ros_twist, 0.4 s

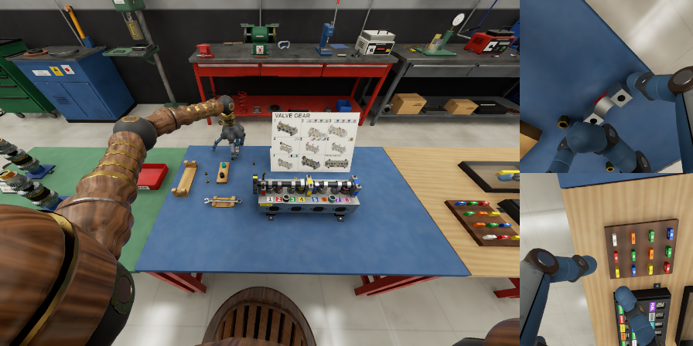R 500 -796 257, 0 0 -100, 74 -67 0, 39, tips 0 -29 179, 145 0 158, 0 29 178, -140 0 163. L 859 283 19, 1 -9 -100, 99 14 0, 75, tips 0 46 180, 140 0 160, 0 -48 179, 26 0 113. Base. Head 10 48. Camera 114 11 697, 65 12 -75, 18 -98 0

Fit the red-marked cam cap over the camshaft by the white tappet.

right_twist: {linear: {x: 0.000, y: 0.000, z: 0.000}, angular: {x: 0.00, y: 0.00, z: 0.00}}
right_gripper: {position: 0.039}
right_thumb: {thumb_x: 0.000, thumb_y: 0.000, thumb_z: 0.000}
right_index: {index_x: 0.000, index_y: 0.000, index_z: 0.000}
right_middle: {middle_x: 0.000, middle_y: 0.000, middle_z: 0.000}
right_ring: {ring_x: 0.000, ring_y: 0.000, ring_z: 0.000}
left_twist: {linear: {x: 0.000, y: 0.000, z: 0.000}, angular: {x: 0.00, y: 0.00, z: 0.00}}
left_gripper: {position: 0.061}
left_thumb: {thumb_x: 0.000, thumb_y: -0.016, thumb_z: 0.003}
left_index: {index_x: 0.000, index_y: 0.000, index_z: 0.000}
left_middle: {middle_x: 0.000, middle_y: 0.010, middle_z: 0.003}
left_ring: {ring_x: 0.000, ring_y: 0.000, ring_z: 0.000}
cmd_vel: {linear: {x: 0.000, y: 0.000}, angular: {z: 0.000}}
head: {pan: 0.00, tilt: 0.00}
